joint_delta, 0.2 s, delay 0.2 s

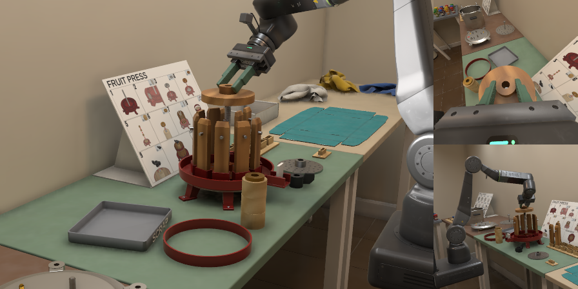R joints 17 27 75 53 82 82, 568 -17 272, 25 74 -62, 95 -33 0, 40. Torso joints 378. Base. Camera -51 1274 542, 43 -86 -28, -89 -45 2

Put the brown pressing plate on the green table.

R458501449502485572461 B500500500
